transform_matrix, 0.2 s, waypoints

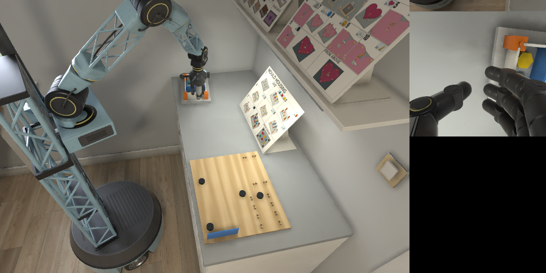R 711 29 112, 6 9 -99, 48 87 11, 18, tips 0 -22 175, 30 20 178, 0 19 178, -30 19 178. Camera 50 -967 966, 41 57 -71, 82 -57 1
matrix: -0.877 0.477 0.056 0.711 0.480 0.872 0.093 0.029 -0.004 0.109 -0.994 0.112; gripper: 0.018; thumb: 0.000 -0.022 0.175; index: 0.030 0.020 0.178; middle: 0.000 0.019 0.178; ring: -0.030 0.019 0.178

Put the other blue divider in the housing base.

matrix: -0.879 0.475 0.047 0.680 0.478 0.874 0.091 -0.030 0.002 0.102 -0.995 0.112; gripper: 0.019
